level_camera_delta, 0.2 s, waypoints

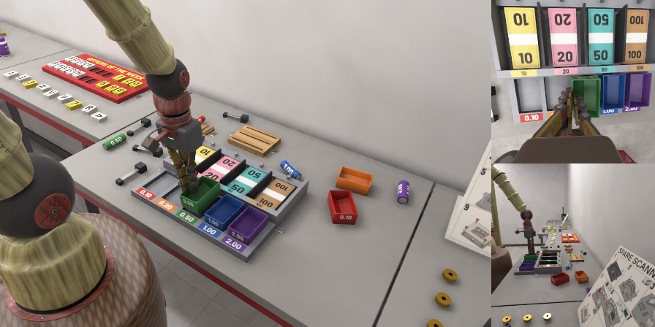R -106 573 672, 12 99 0, 82 -10 -57, 2. Base. Camera 630, 2 60 80, 100 -4 0

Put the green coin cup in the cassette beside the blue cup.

R504509501500500500498 B500500500
